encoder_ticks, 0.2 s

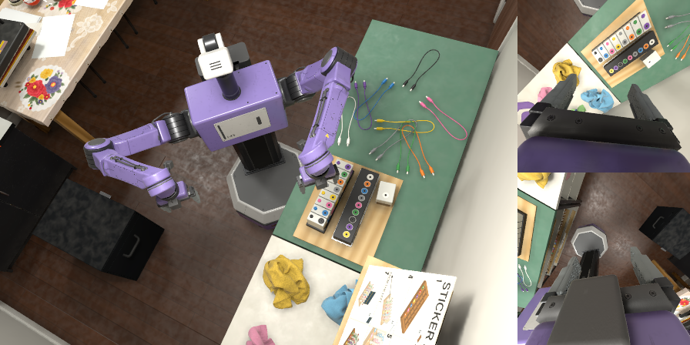R joints 152 60 63 110 -2 -136 99, 388 -266 1210, 0 0 -100, 0 -100 0, 94. L joints 157 24 41 82 6 -116 72, 483 181 1251, 0 0 -100, 0 100 0, 94. Torso joints 749. Base. Camera 913 81 2490, -39 -5 -92, 26 95 -17
3776,2736,2765,3302,2022,500,3177,94,3838,2322,2520,2977,2119,724,2863,94,749,0,0,2048

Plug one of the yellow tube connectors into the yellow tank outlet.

3777,2737,2766,3304,2022,501,3178,94,3839,2323,2519,2978,2118,725,2863,94,749,0,0,2127
